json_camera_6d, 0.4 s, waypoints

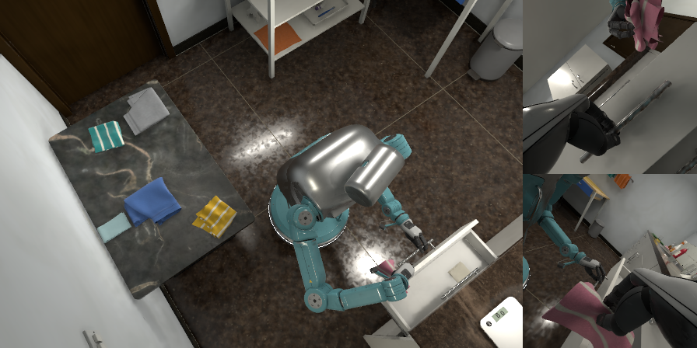R 527 390 1517, 3 37 93, 82 -54 19, 4, tips 15 30 124, 21 48 125, 4 49 125. L 709 334 1731, 49 86 10, -20 0 98, 0, tips 15 -40 123, 21 -52 126, 5 -50 123. Base. Camera 2409, -3 -37 -93
{"right": {"position": [0.527, 0.390, 1.517], "rotation": [-0.568, -0.759, 0.318, 0.823, -0.537, 0.188], "gripper": 0.004, "thumb": [0.015, 0.030, 0.124], "index": [0.021, 0.048, 0.125], "middle": [0.004, 0.049, 0.125]}, "left": {"position": [0.709, 0.334, 1.731], "rotation": [-0.845, 0.504, -0.176, -0.203, 0.002, 0.979], "gripper": 0.000, "thumb": [0.015, -0.040, 0.123], "index": [0.021, -0.052, 0.126], "middle": [0.005, -0.050, 0.123]}, "base": [0.000, 0.000, 0.000]}

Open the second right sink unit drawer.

{"right": {"position": [0.527, 0.390, 1.516], "rotation": [-0.568, -0.759, 0.319, 0.822, -0.537, 0.188], "gripper": 0.000, "thumb": [0.016, 0.040, 0.122], "index": [0.020, 0.042, 0.122], "middle": [0.005, 0.046, 0.124]}, "left": {"position": [0.636, 0.243, 1.768], "rotation": [-0.847, 0.504, -0.173, -0.199, 0.001, 0.980], "gripper": 0.000, "thumb": [0.020, -0.074, 0.105], "index": [0.018, -0.026, 0.112], "middle": [0.005, -0.043, 0.119]}, "base": [0.000, 0.000, 0.000]}
